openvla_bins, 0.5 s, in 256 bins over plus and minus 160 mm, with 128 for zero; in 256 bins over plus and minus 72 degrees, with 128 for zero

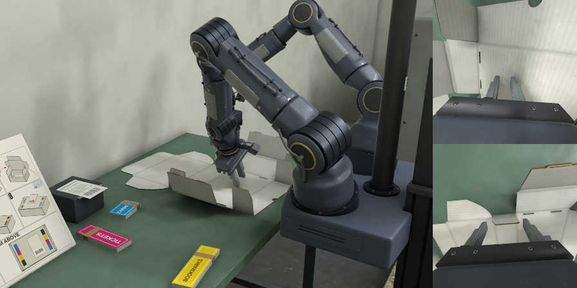R 25 2 1805, -1 94 35, 82 21 -53, 78. L 69 104 1682, 25 71 66, -51 67 -53, 23. Base. Camera 1483, 1 -94 -34

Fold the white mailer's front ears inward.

129 149 135 128 128 128 181 128 142 133 128 128 128 1 128 128 128
